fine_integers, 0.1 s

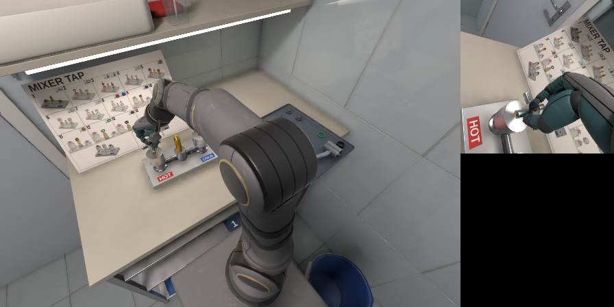R 483 73 139, 1 1 -100, 83 56 1, 8, tips 13 26 104, 13 54 105, 5 38 53. Base. Head -34 50. Camera 3 115 592, 53 -36 -76, -56 -83 0
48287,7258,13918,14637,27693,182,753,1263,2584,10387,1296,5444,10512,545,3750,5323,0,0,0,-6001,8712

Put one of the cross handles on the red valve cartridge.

48289,7287,13340,14629,27701,173,0,1471,4085,9906,1499,4031,9977,545,3759,5325,4,12,-1,-6024,8718
